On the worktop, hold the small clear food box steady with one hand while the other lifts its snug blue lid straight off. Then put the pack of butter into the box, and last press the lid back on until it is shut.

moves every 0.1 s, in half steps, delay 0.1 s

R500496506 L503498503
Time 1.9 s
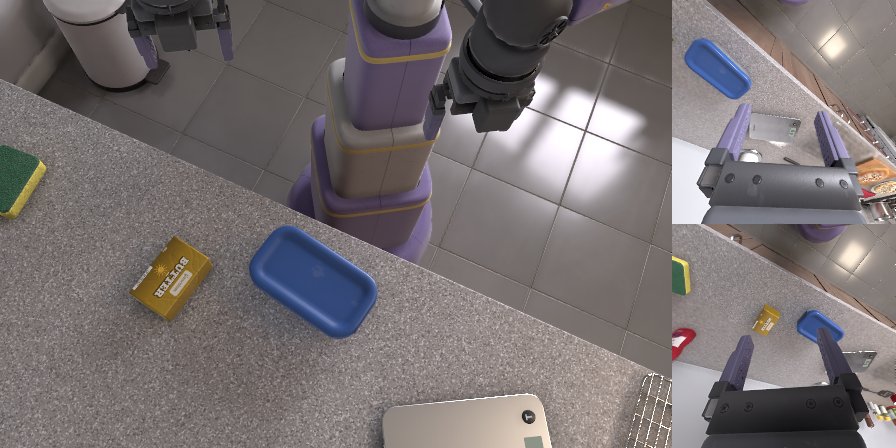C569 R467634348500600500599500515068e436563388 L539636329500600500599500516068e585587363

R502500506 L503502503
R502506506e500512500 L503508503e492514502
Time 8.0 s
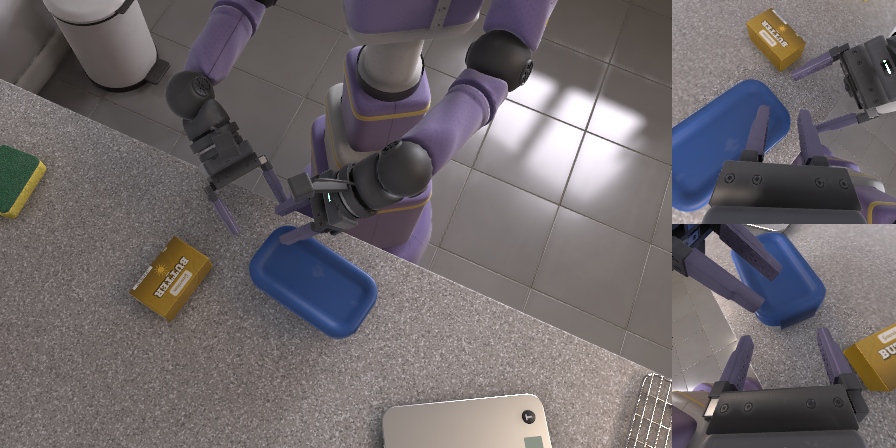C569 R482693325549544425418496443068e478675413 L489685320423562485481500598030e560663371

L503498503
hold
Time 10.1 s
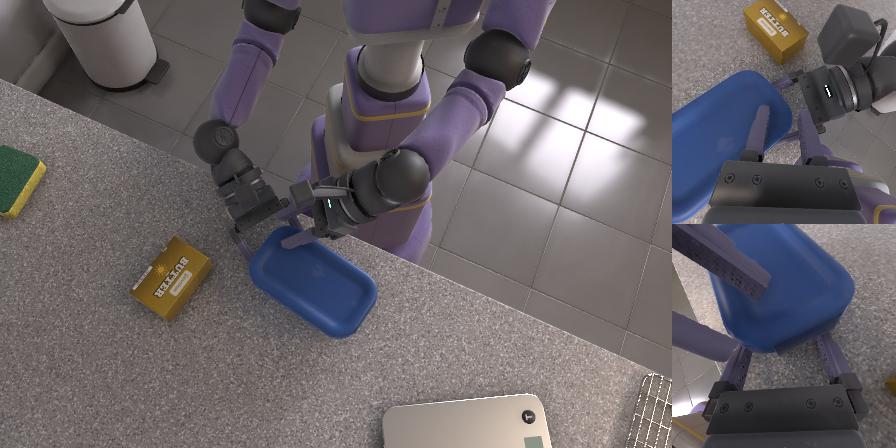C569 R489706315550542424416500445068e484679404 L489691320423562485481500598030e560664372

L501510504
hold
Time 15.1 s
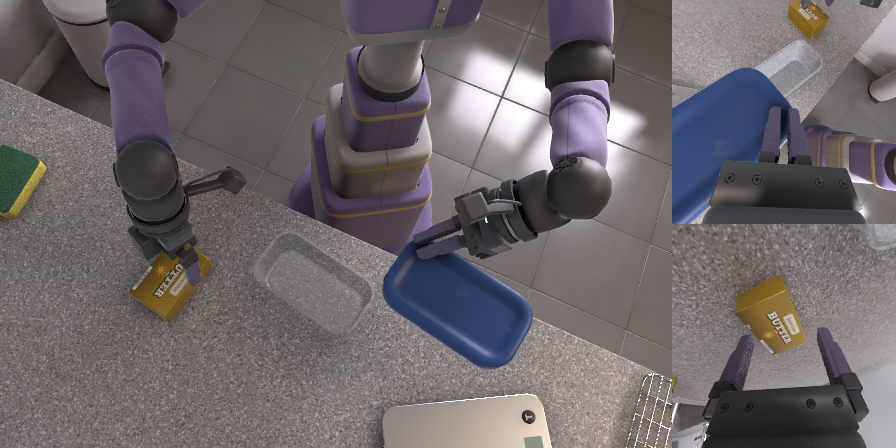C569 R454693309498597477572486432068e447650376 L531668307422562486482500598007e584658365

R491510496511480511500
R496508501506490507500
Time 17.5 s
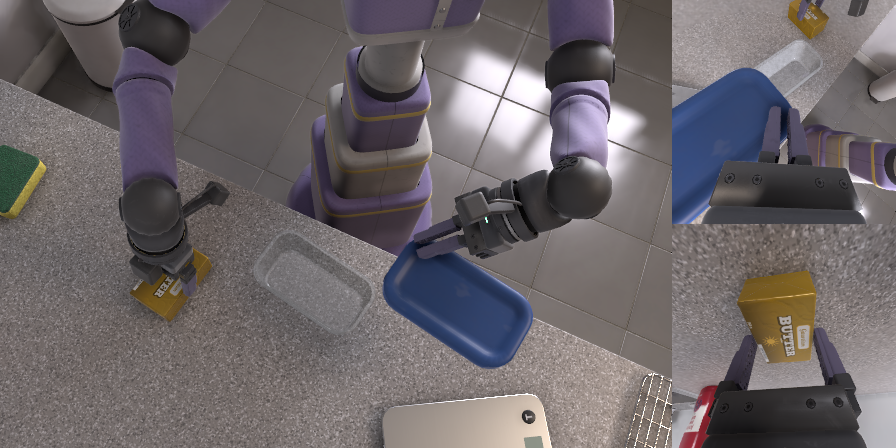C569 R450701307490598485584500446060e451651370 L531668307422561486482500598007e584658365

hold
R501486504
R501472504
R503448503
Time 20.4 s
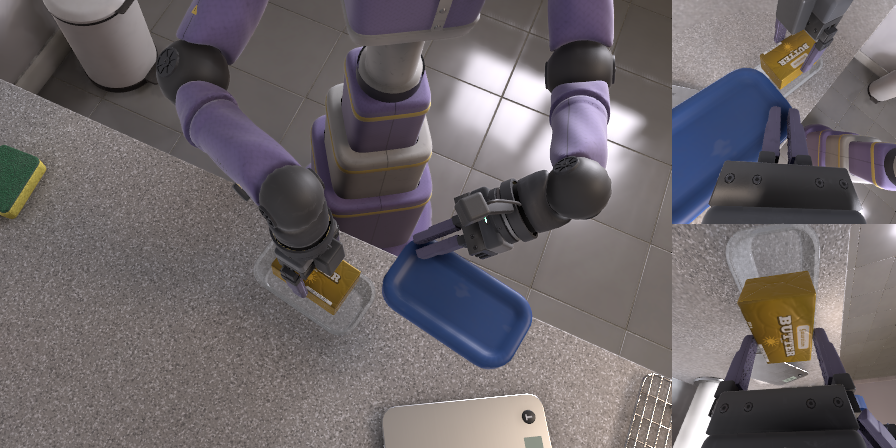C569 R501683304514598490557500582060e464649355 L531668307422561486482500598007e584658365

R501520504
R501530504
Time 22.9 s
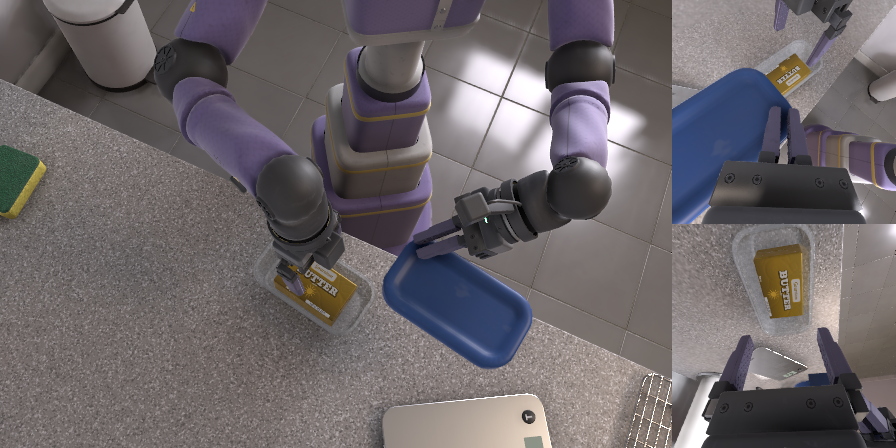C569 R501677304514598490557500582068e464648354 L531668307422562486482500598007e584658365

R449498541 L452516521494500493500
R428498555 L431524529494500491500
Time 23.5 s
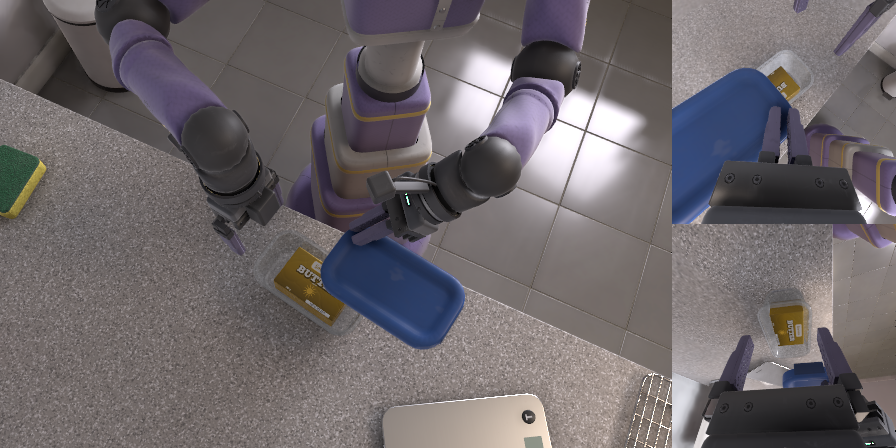C569 R479677319515598490557500582068e445642372 L510675314429568482482508598007e573662367

R446498544 L418530533491500490500
R468496527 L427530528494498491500
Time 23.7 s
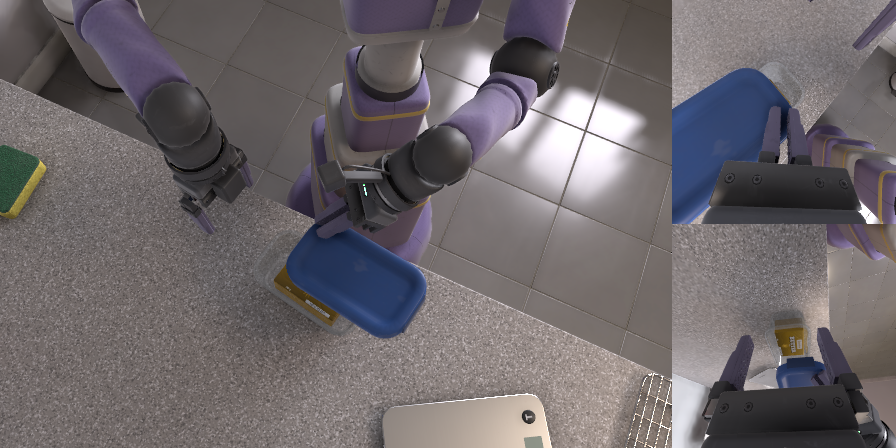C569 R472678324515598490557500582068e438630380 L502678317431570480483511598007e567662369

R485496514 L449532520494498493500
L473534514496500495500
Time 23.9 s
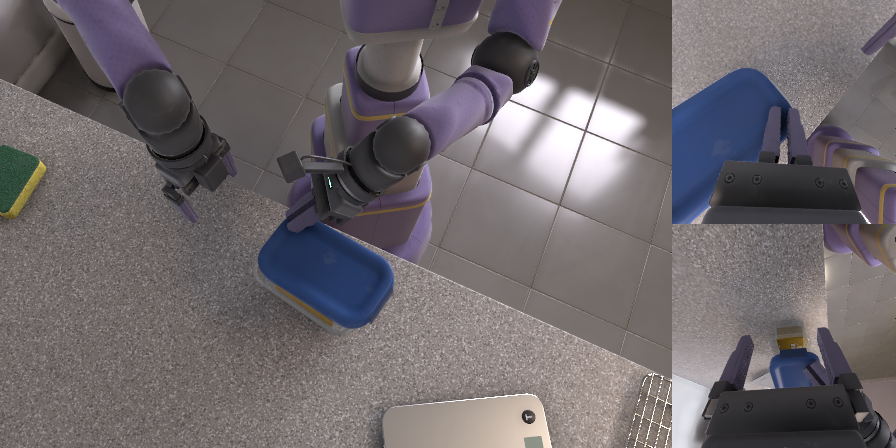C569 R466678328514598490557500582068e436619382 L491683320434572478483515597007e561662370

L489530507
L499522504
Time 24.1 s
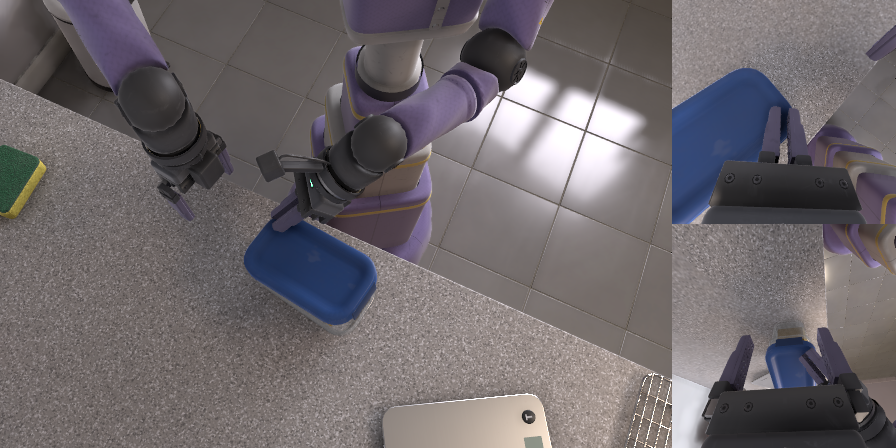C569 R466677328515598490557500582068e436616382 L487685321436573476483517597007e558662371

L505514503
L505508503
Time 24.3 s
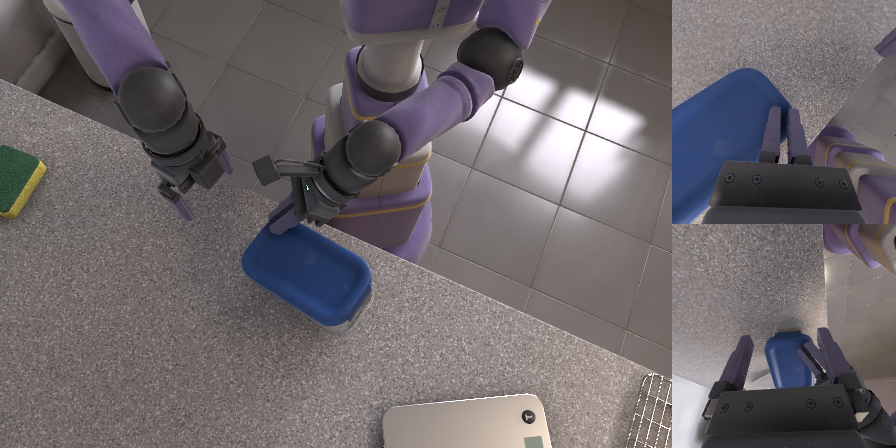C569 R466677328514598490557500582068e436616382 L486689322436573477484517597007e558662372

L506504500
L508502500
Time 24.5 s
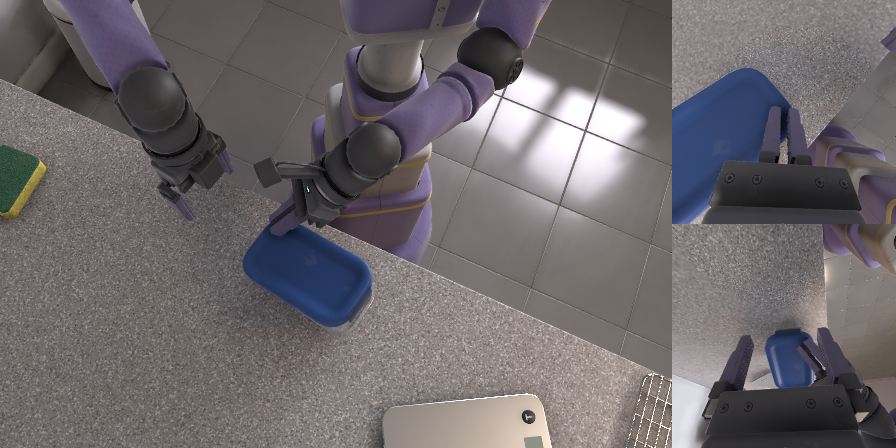C569 R466677328514598490557500582068e436616382 L487690322436573477484517597007e558662372

L510500497
L510498497501500502500
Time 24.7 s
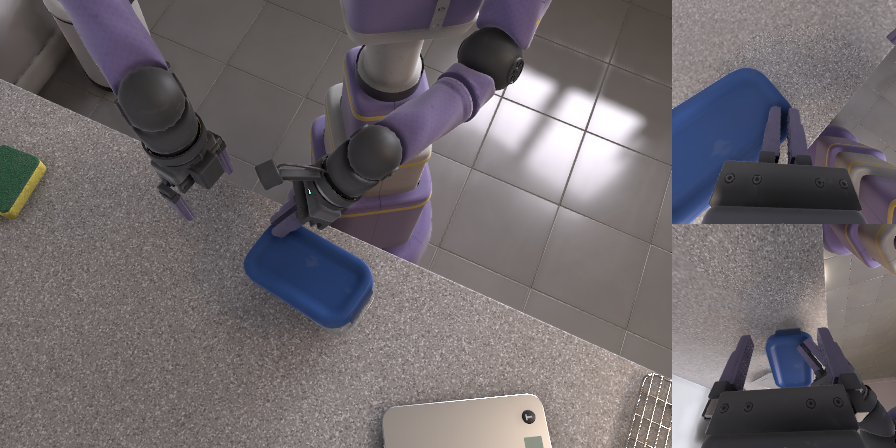C569 R466677328514598490557500582068e436616382 L487691321436573477484517597007e558663372

L508500500504500507500
L508500500505500511500
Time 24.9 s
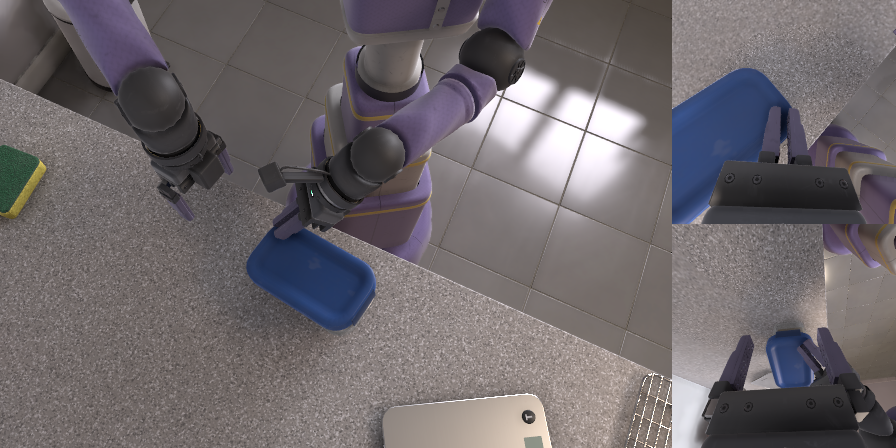C569 R466677328514598490557500582068e436616382 L488691320436573477483516597007e558663372

L506500500508500512500
L506502500511500516500
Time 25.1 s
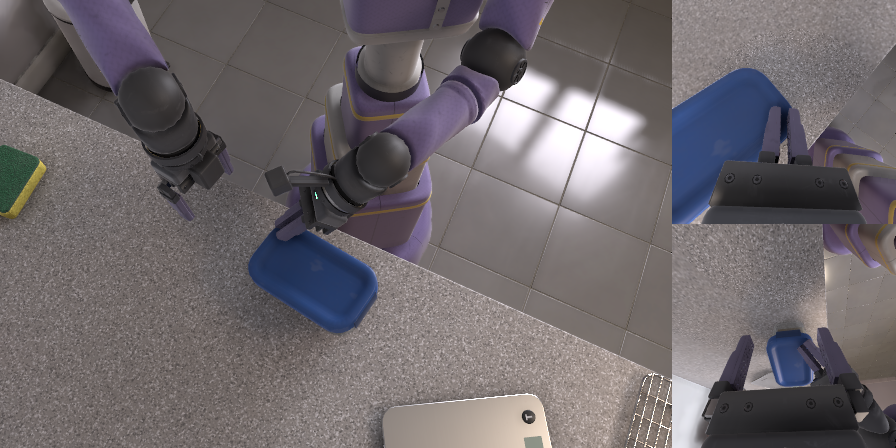C569 R466677328514598490557500582068e436616382 L489691320433571478483513598007e559663372

L506502500511500516500e506498492
L505500503510500514500
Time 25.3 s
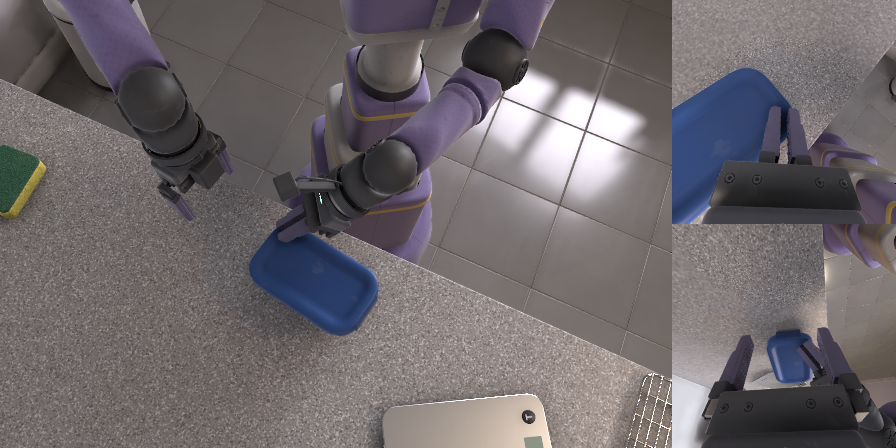C569 R466677328514598490557500582068e436616382 L489692320430569481483510598007e560663372

L505498503508500512500
L503498503506500509516
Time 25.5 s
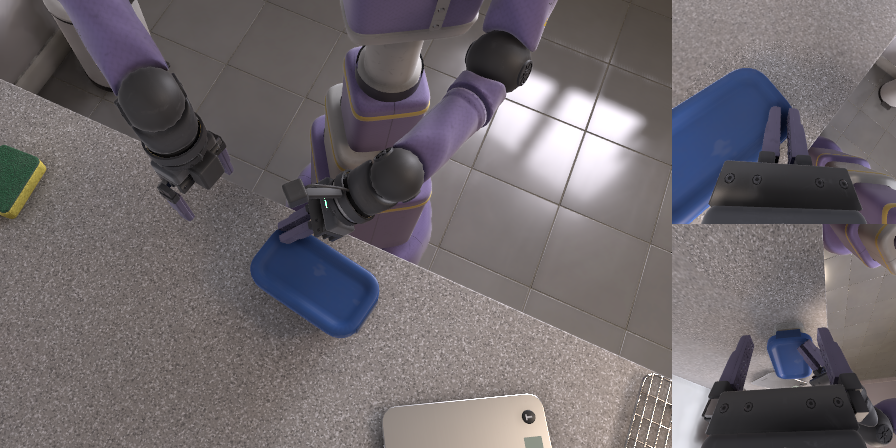C569 R466677328514598490557500582068e436616382 L489692320425564484482504598007e561664371

hold
L503498503501500502500
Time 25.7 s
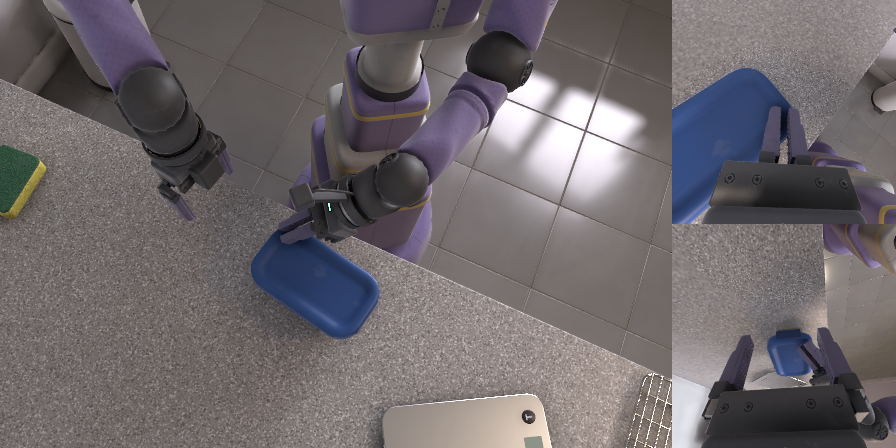C569 R466677328514598490557500582068e436616382 L490692320423562485482500598010e561664371

hold
hold
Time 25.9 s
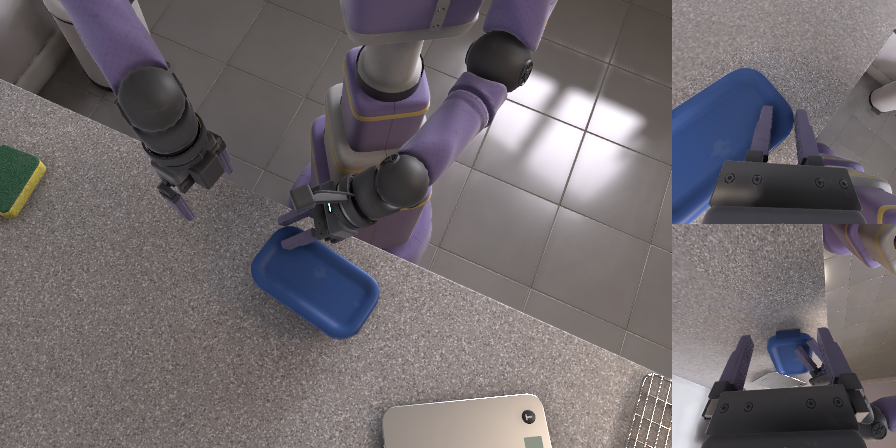C569 R466677328514598490557500582068e436616382 L490692320422561486482500598023e561664371

L501498504
hold
hold
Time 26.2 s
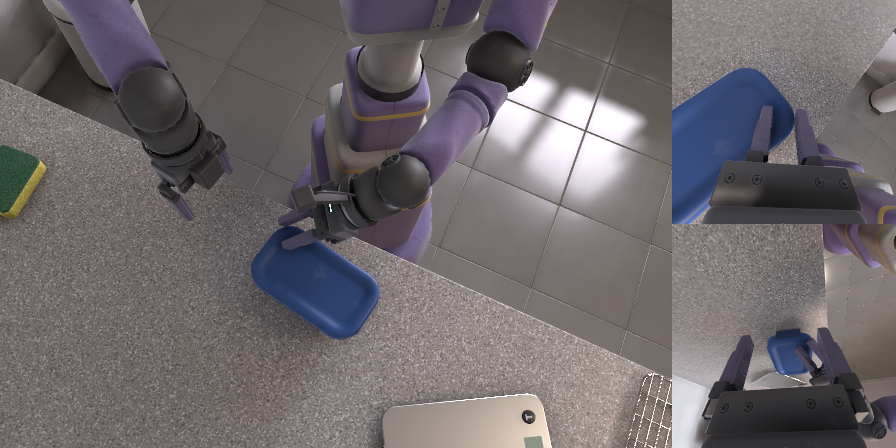C569 R466677328514598490557500582068e436616382 L490692319422561486482500598023e561664372

hold
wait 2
R500498508
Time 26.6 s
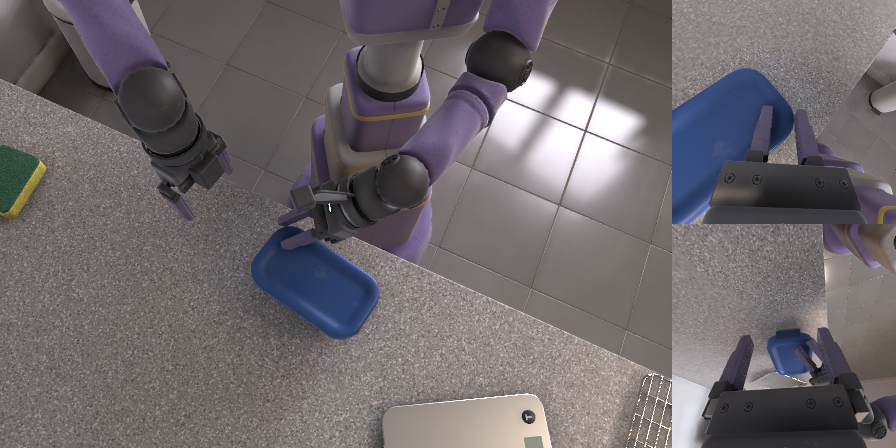C569 R466677328514598490557500582068e436616382 L489692319422561486482500598023e561664371

hold
hold
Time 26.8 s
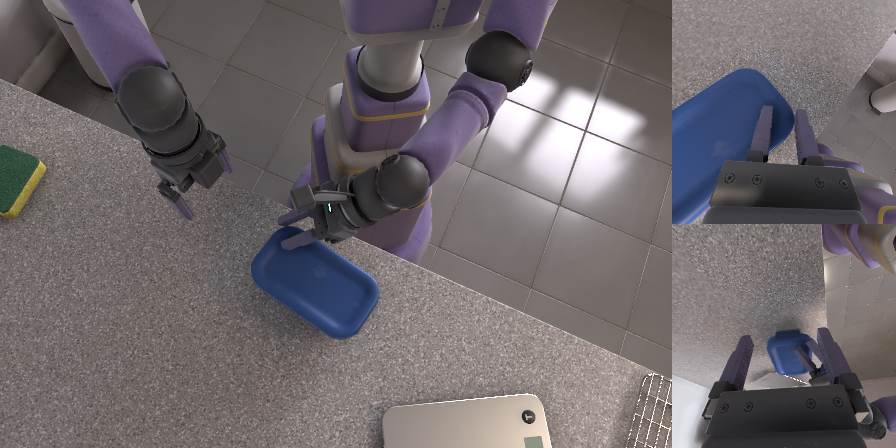C569 R466677328514598490557500582068e436615382 L489692319422561486482500598023e561664371

hold
L503486503
L504476501
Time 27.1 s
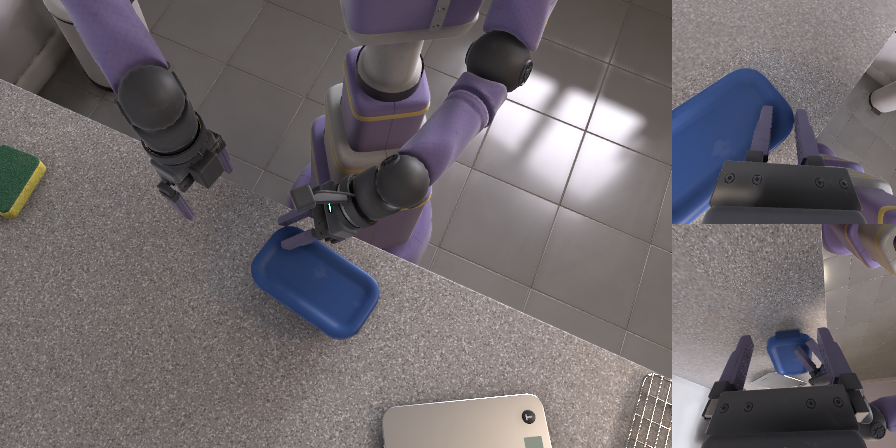C569 R466677328514598490557500582068e436615382 L489692320422561486482500598023e561664371

L509478494500496500500
L516486481499488498500
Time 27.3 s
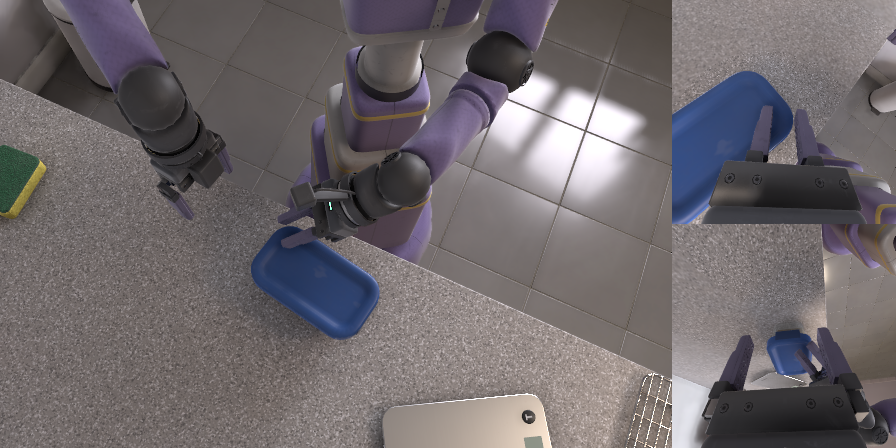C569 R466677328514598490557500582068e436615382 L490690319422561486482500598023e561663371

L528494459499480498500
L541498443500472500500
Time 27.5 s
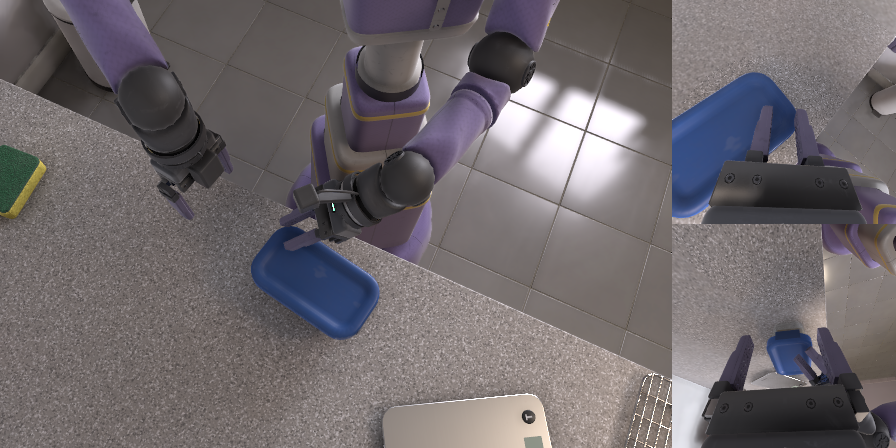C569 R466677328514598490557500582068e436615382 L491689318423562484479500598023e562663371

L541498443500472500500
L533500454498476501500
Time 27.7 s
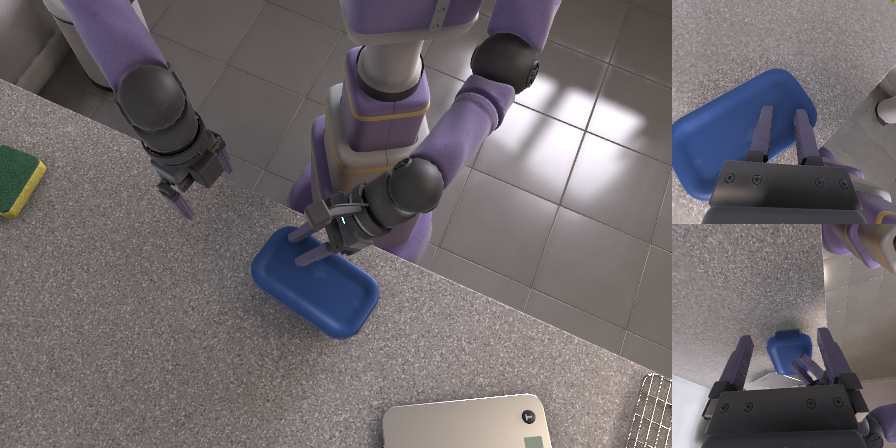C569 R466677328514598490557500582068e436615382 L494688312425562477471500596023e562662369

L520506474498484501500
L510510491
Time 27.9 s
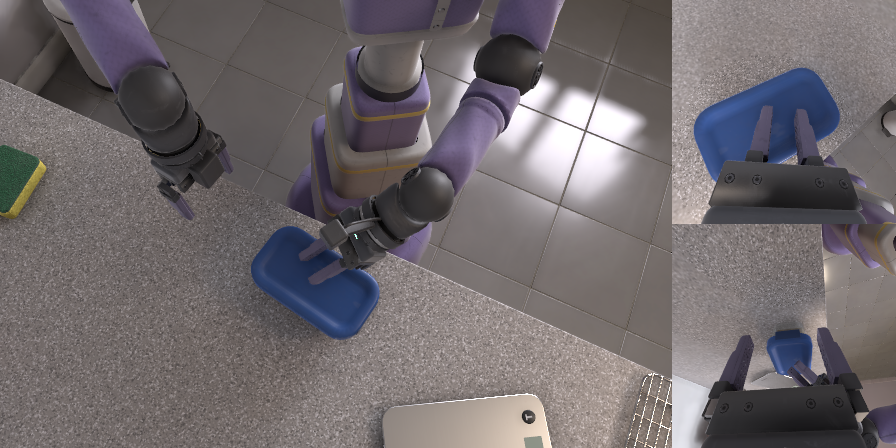C569 R466677328514598490557500582068e436615382 L499689305428562468460500592023e563661368

L504518501
L503522503
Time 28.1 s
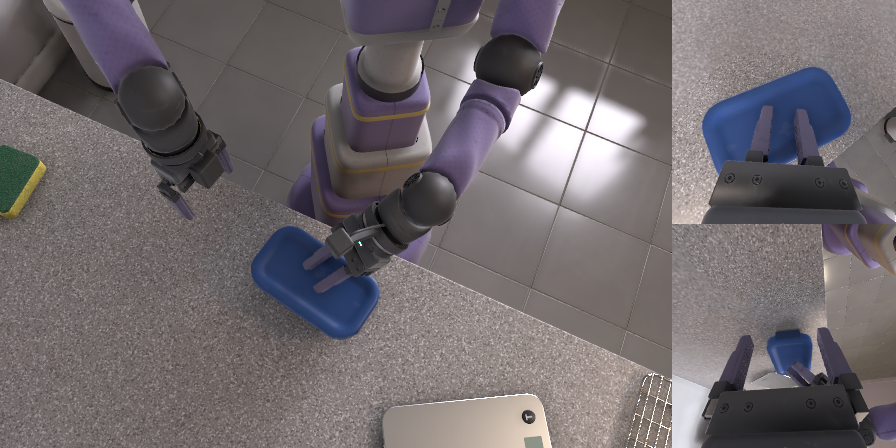C569 R466677328514598490557500582068e436614382 L500690303429562466457500590023e563661368

L503524503
L504526505
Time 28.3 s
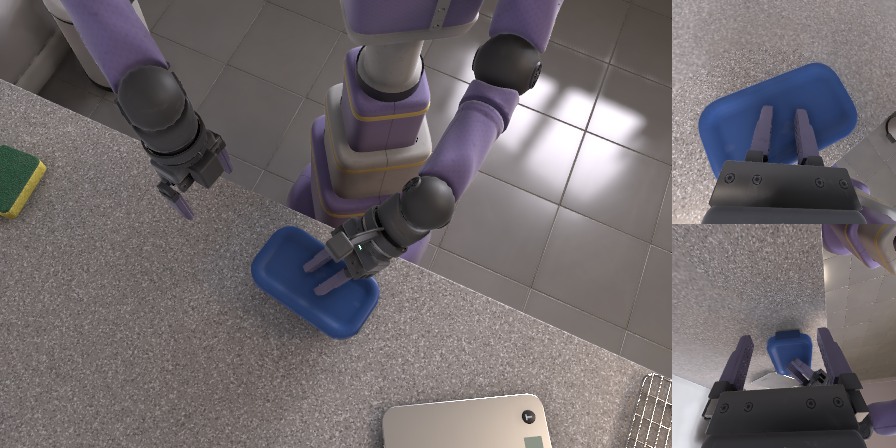C569 R466677328514598490557500582068e436614382 L500692303429562466457500590023e562661368

L504530505
L503532503
